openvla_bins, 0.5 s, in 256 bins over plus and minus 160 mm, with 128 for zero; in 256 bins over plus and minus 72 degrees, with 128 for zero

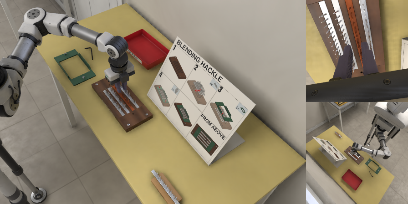R -132 -58 1236, -1 63 78, 82 -44 37, 17. Base. Camera 1008, 0 -63 -78

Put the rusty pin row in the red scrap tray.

129 133 133 128 128 128 32 128 128 128
